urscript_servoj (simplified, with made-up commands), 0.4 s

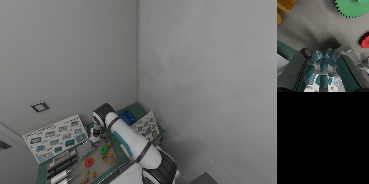R joints -18 68 85 55 23 -124, 626 273 63, 12 37 -92, -6 93 37, 15, tips 0 -11 146, 10 -3 146, 9 15 147, -8 16 147, -8 -2 149. Torso joints 872. Base. Camera 17 141 1033, 67 -44 -60, -55 -83 0
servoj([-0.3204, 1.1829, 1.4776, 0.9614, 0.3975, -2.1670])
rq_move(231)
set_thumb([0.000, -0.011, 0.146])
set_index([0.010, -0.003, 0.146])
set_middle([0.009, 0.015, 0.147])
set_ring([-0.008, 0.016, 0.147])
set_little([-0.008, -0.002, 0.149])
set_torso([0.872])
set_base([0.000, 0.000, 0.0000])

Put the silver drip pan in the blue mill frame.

servoj([-0.2743, 1.0296, 1.6759, 1.3298, 0.3438, -2.4153])
rq_move(255)
set_thumb([0.000, -0.007, 0.144])
set_index([0.008, 0.002, 0.145])
set_middle([0.007, 0.009, 0.145])
set_ring([-0.006, 0.009, 0.145])
set_little([-0.004, 0.004, 0.146])
